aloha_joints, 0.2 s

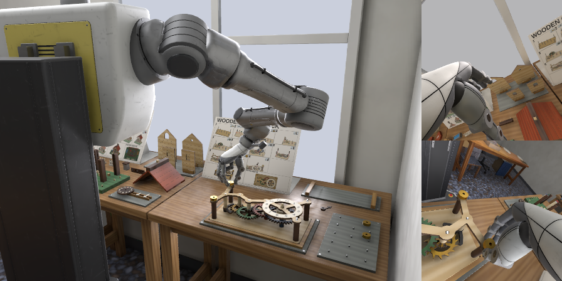R joints 44 50 -63 92 101 -66 -79, 540 -210 96, 0 -1 -100, -43 90 -1, 16, tips 16 34 134, 26 65 135, 6 67 135, -11 45 62. L joints 79 66 -88 123 47 -65 88, 649 202 370, 0 0 -100, -100 0 0, 104, tips 9 10 133, 25 -112 135, 6 -113 135, -11 -113 131. Torso joints 911. Base. Camera -565 -525 607, 90 32 -29, 33 -94 -2
[1.387, 1.159, -1.540, 2.146, 0.812, -1.143, 1.531, 1.00, 0.009, 0.010, 0.133, 0.025, -0.112, 0.135, 0.006, -0.113, 0.135, -0.011, -0.113, 0.131, 0.774, 0.866, -1.095, 1.607, 1.757, -1.145, -1.373, 0.15, 0.016, 0.034, 0.134, 0.026, 0.065, 0.135, 0.006, 0.067, 0.135, -0.011, 0.045, 0.062, 0.911, 0.000, 0.000, 0.000]

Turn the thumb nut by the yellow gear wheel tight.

[1.389, 1.158, -1.540, 2.145, 0.814, -1.144, 1.529, 1.00, 0.009, 0.010, 0.133, 0.025, -0.112, 0.135, 0.006, -0.113, 0.135, -0.011, -0.113, 0.131, 0.668, 0.974, -1.103, 1.797, 1.516, -0.802, -0.805, 0.01, 0.017, 0.051, 0.128, 0.024, 0.057, 0.132, 0.006, 0.057, 0.132, -0.011, 0.046, 0.060, 0.910, 0.000, 0.000, 0.000]
